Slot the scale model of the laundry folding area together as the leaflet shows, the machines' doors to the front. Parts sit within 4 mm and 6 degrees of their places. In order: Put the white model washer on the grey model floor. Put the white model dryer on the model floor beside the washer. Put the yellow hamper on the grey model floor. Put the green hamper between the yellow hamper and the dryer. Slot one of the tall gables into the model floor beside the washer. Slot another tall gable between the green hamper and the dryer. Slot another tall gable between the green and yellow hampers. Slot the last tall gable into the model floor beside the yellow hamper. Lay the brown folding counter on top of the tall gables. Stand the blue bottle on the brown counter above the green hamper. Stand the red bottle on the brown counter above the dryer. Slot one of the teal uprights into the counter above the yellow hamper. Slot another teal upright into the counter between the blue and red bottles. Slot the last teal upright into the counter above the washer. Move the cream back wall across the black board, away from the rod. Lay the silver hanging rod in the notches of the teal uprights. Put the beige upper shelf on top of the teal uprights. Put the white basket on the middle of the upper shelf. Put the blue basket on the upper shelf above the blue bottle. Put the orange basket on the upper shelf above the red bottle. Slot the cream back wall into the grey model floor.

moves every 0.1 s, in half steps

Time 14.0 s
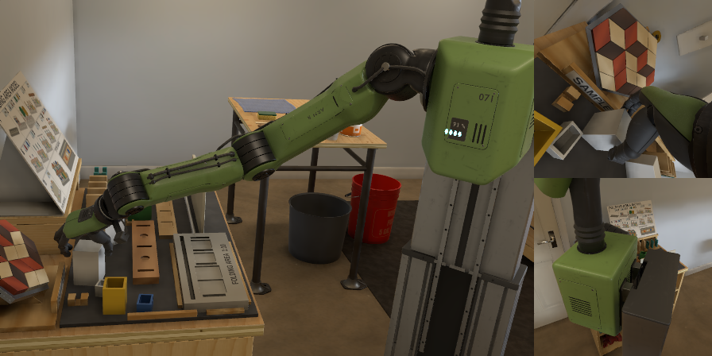C520 R414651537498587550400500497071t515504624i523590626m506590625r490541566e502594552

hold
Rt502511501i498491500m498491501
Ri498489500m498489501
Rt501508500
Rt500504500
Rt500505499i499496500m500496499
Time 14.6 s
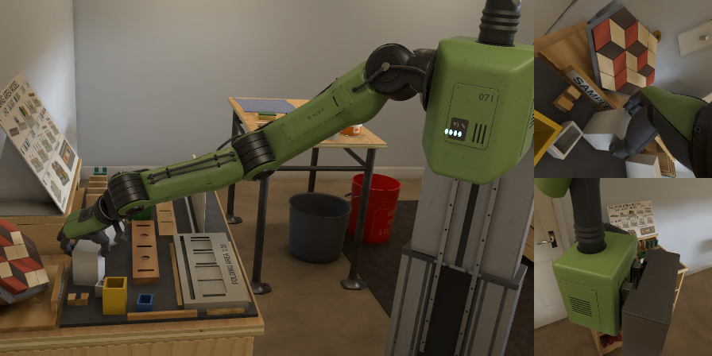C520 R414651537498587550400500497054t517512625i521581626m504581626r490541566e502594552

Rt500507498i499494499m500495498
Rt501509498i499493499m500494498
Rt500510499i499493499m500494498
Rt500513499
R500498500t500515500i500493499
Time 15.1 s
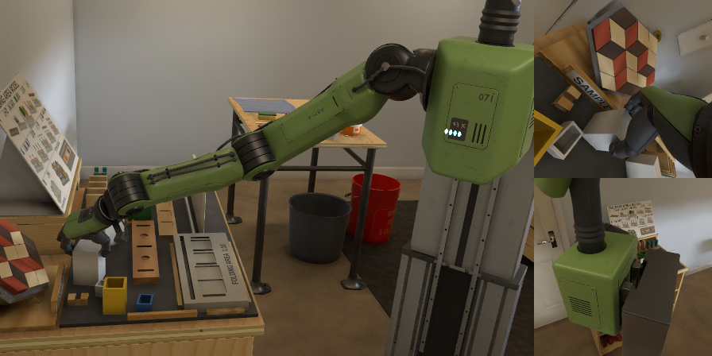C520 R414651537498587550400500497051t517512624i520579625m504579625r490541566e502594552

hold
hold
hold
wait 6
R500492500e500494503
R500478500e500480503
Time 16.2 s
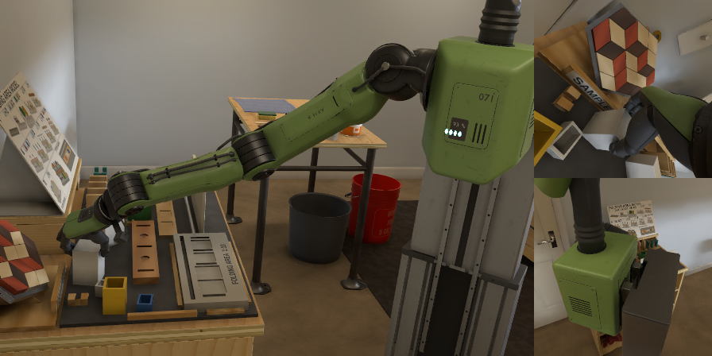C520 R414651537499587550400500497051t516513625i521579625m504579625r490541566e502594552

R502460501e500464503
R502446501e499452504
R502438501e499450504
R503440500e499450502
R503448500e499452502
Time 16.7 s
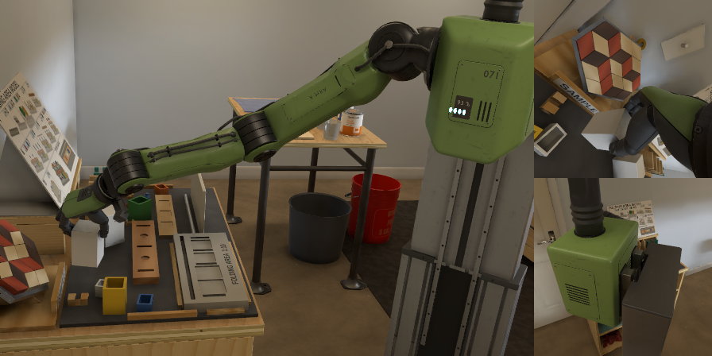C520 R414638537498586550400500497051t517513625i521579625m504579625r490541566e501582552

R502452501e500454500
R502452501e500454500
R502458501e501454498
R500472500e501464496
hold
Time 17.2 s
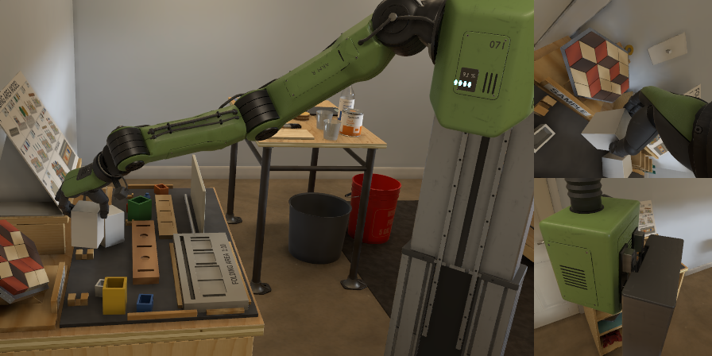C520 R414628537498587550400500497051t517513625i521579625m504579625r490541566e502571552

R501498498
hold
hold
hold
B500500501
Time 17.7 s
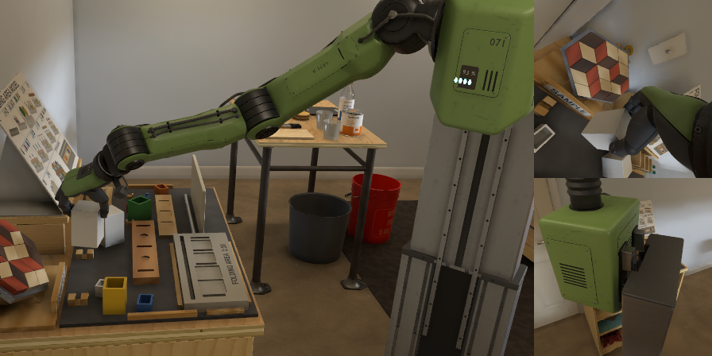C520 R414628537498587550400500497051t517513625i521579625m504579625r490541566e502571552

B500500508
B500500519
B500500531
R501498496 B500500542
R502498494 B500500552
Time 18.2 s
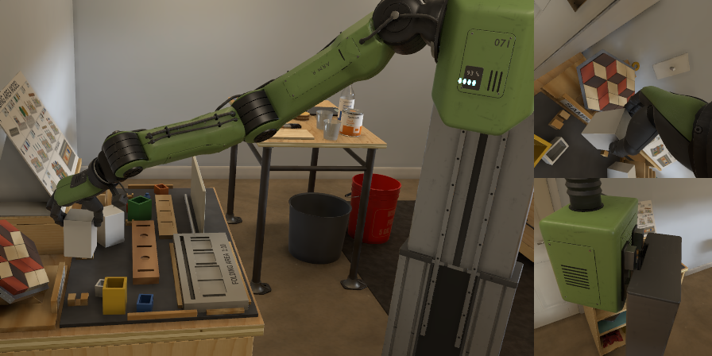C520 R414628525495587550400500491051t517513625i521579625m504579625r490541566e500571543

B500500561
B499500568
R501498498 B499500574
R501498498 B499500579
R503496497500498500500 B499500583
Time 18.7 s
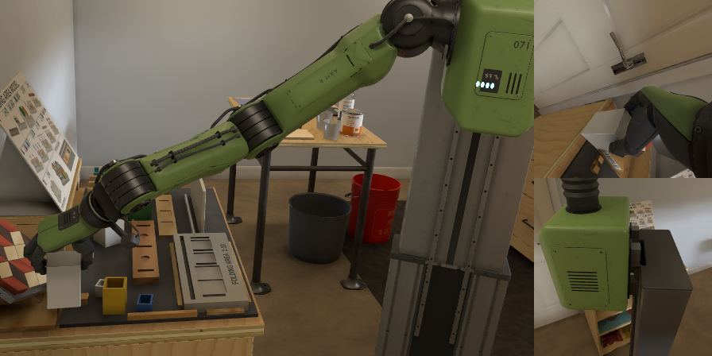C520 R421628479484587547405500468051t517513625i521579625m504579625r490541566e501571515

B499500584
B499500584
B499500582
B499500578
B499500573
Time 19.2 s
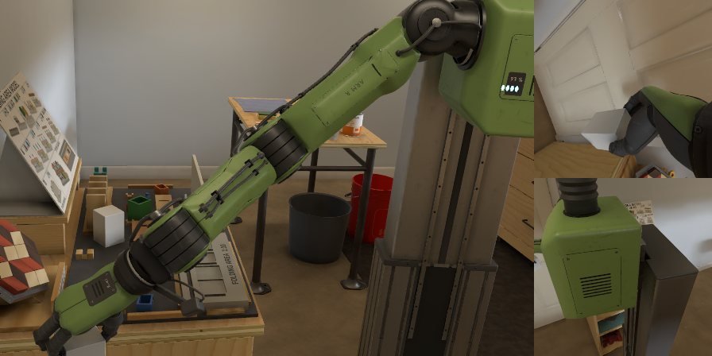C520 R446627425471587541419500441051t517513625i521579625m504579625r490541566e511571484

B499501566
B499501559
R499500502 B499501550
B499501539
B499501528
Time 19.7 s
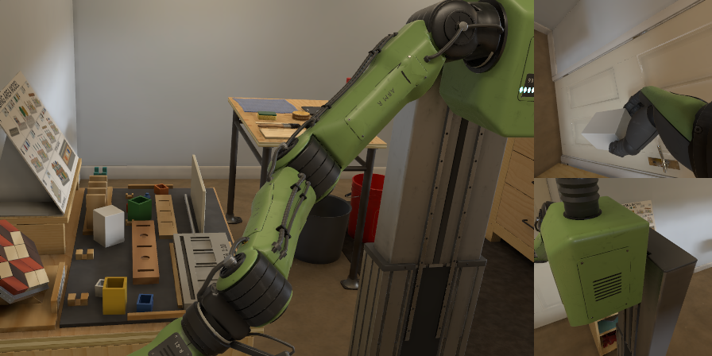C520 R474628390462586533435500424051t517513625i521579625m504579625r490541566e522571464

R499498502 B499501516
R497498503500502500500 B498501506
B493501500
B485501498
B476501500
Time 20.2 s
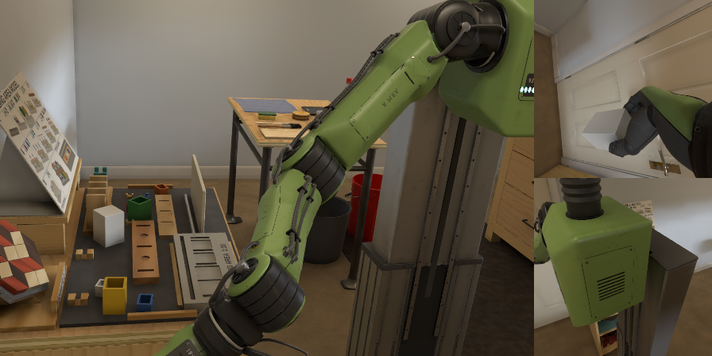C520 R475628390462586533435500424051t517513625i521579625m504579625r490541566e522571466

B468500503
B460500505
B453500504
B447500502
B440499501
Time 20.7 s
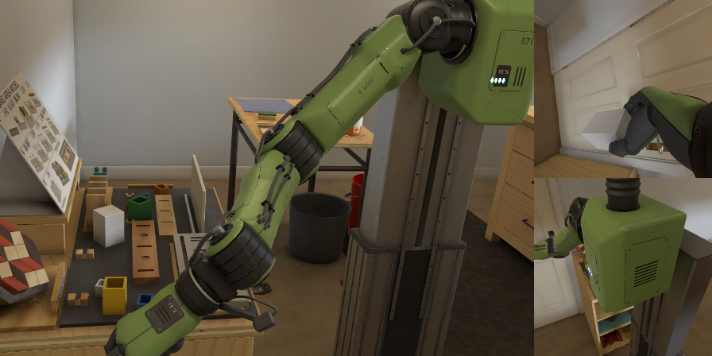C520 R466628414463586534433500425051t517513625i521579625m504579625r490541566e515571488

B435499500
R499498504 B431499498
B428499496
B426499495
B425499493
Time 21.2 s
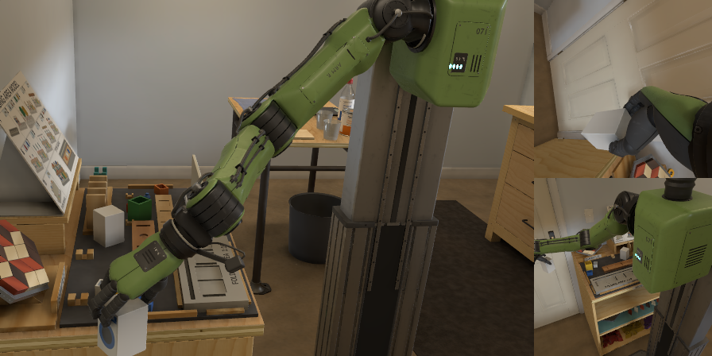C520 R454628452463586534432500427051t517513625i521579625m504579625r490541566e505571524

B425499492
B426499491
B428499490
B432499489
B436499490
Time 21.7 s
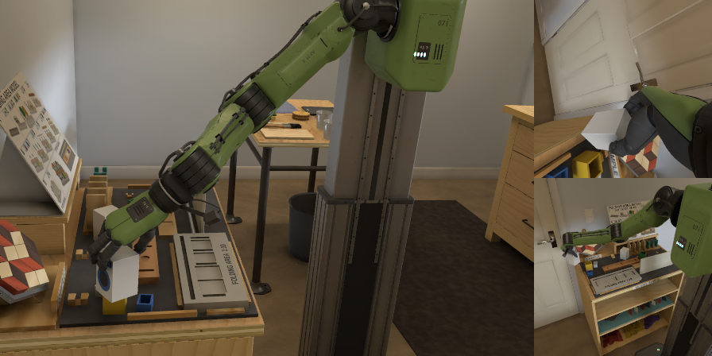C520 R442628492464587535430500429051t517513625i521579625m504579625r490541566e495571563

B441499490
B447499491
B454499491
B461499492
B469499493
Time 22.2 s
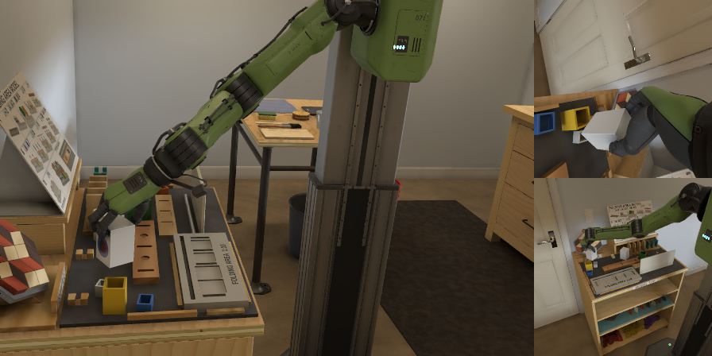C520 R434627521465587536428500430051t517513625i521579625m504579625r490541566e488571591

B478499495
B487499496
hold
hold
hold
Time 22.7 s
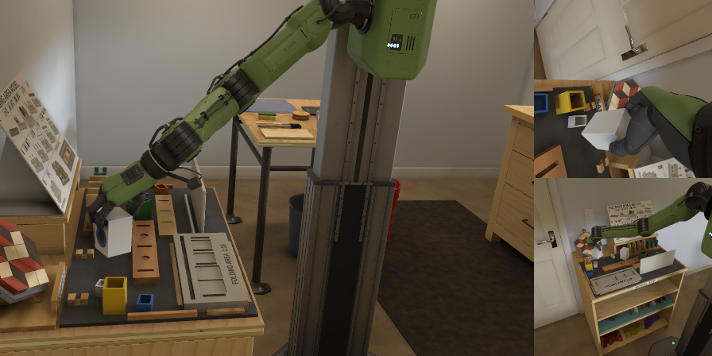C520 R431628530466587536427500431051t517513625i521579625m504579625r490541566e486571599

hold
hold
hold
hold
hold
